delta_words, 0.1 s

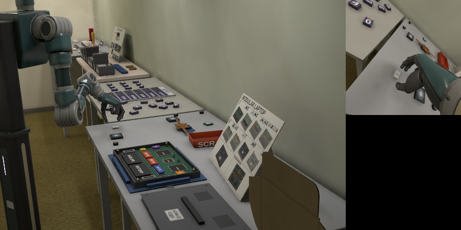R -317 651 2225, 0 100 -1, 96 1 28, 44, tips 15 17 125, 24 76 125, 6 76 125, -10 40 66, -22 39 60. Base. Camera 704, -1 28 96, 100 4 0

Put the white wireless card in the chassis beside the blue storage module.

R right 7 down 14 away 2 cw 1 open 1t500500500i500500500m500500500r500500500l500500500 B500500500
